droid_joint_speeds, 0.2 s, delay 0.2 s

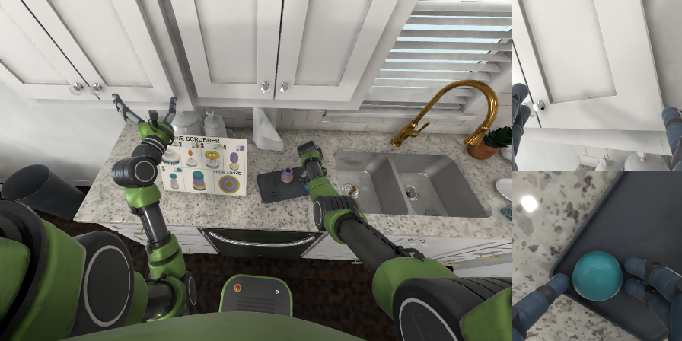R joints -5 34 41 -32 -99 -53, 609 -230 942, 0 0 -100, 50 87 0, 55, tips 0 -36 146, 12 36 147, -12 35 146. L joints 21 -5 142 37 -56 43, 561 366 1448, 86 47 21, 51 -79 -34, 126, tips 0 75 145, 12 -74 147, -12 -74 147. Torso joints 835. Base. Head 5 57. Camera 104 6 1828, 54 5 -84, 9 -100 0

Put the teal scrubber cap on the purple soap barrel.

[0.00, 0.00, 0.00, 0.00, 0.00, 0.00, 0.69, 0.000, 0.017, 0.000, 0.000, -0.022, 0.000, 0.000, -0.016, 0.000, 0.00, 0.00, 0.00, 0.00, 0.00, 0.00, 0.00, 0.000, 0.000, 0.000, 0.000, 0.000, 0.000, 0.000, 0.000, 0.000, 0.000, 0.000, 0.000, 0.00, 0.00, 0.00]
